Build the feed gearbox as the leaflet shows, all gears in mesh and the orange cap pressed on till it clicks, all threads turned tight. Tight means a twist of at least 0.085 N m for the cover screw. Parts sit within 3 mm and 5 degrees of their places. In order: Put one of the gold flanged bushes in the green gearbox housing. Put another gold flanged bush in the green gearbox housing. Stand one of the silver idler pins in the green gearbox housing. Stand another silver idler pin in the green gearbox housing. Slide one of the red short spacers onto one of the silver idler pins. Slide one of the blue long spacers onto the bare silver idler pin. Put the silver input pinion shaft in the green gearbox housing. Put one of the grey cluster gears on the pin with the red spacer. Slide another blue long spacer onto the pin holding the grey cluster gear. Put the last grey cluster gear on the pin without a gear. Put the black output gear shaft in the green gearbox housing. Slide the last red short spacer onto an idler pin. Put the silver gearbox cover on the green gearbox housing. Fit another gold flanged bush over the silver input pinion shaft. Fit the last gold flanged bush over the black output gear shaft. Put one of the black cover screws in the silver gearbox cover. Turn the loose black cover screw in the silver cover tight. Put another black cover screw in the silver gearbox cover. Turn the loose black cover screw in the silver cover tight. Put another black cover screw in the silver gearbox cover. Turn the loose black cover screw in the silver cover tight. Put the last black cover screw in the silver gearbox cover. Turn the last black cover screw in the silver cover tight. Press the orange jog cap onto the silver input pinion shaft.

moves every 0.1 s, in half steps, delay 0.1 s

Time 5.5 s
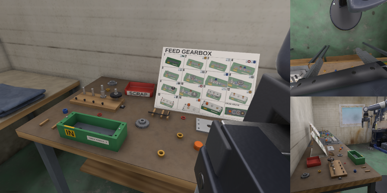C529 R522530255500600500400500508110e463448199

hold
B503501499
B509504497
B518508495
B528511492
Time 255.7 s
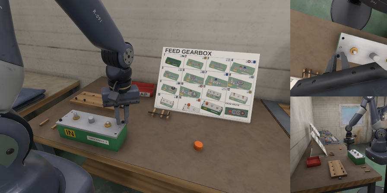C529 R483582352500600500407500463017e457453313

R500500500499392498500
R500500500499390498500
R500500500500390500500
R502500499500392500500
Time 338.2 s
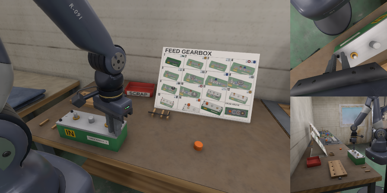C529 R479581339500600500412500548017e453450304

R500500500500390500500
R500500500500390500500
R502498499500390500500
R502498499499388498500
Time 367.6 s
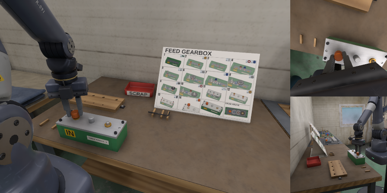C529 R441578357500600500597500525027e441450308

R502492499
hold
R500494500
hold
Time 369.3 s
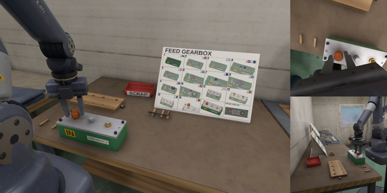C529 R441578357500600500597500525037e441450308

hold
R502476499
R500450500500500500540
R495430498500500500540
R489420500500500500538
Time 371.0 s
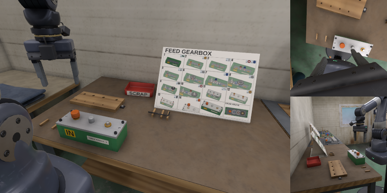C529 R436549357500600500597500525080e441448284

hold
hold
hold
hold
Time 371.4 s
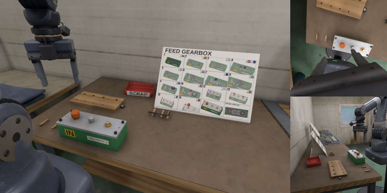C529 R436549357500600500597500525080e441448284

done
